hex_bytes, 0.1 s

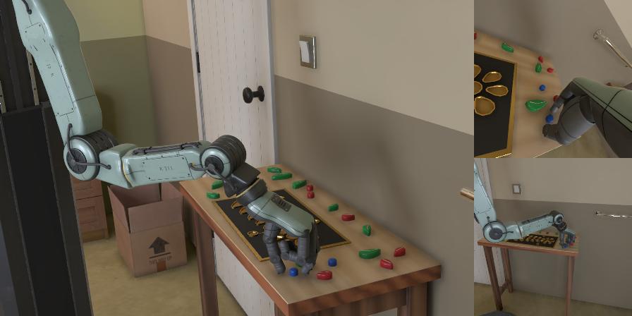R 74 556 1076, 0 100 0, 95 0 -31, 16, tips 20 31 148, 21 80 150, 8 53 90, -13 48 80. Base. Camera 575, -2 29 96, 100 7 0

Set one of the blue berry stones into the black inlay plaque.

7F6807818800800800D94800800800800800800800800800800800800800800800
